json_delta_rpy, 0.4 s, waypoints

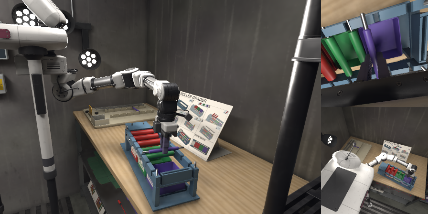R 494 -568 153, -1 2 -100, -20 -98 -1, 13. Base. Camera 95 -1160 516, 52 81 -27, 85 -53 4

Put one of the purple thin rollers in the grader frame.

{"arm": {"position": {"x": -3.0, "y": -21.6, "z": -2.9}, "rotation": {"roll": -0.4, "pitch": -0.5, "yaw": 2.0}, "grip": 0.00}, "base": {"forward": 0.0, "left": 0.1, "turn_left": 0.0}}
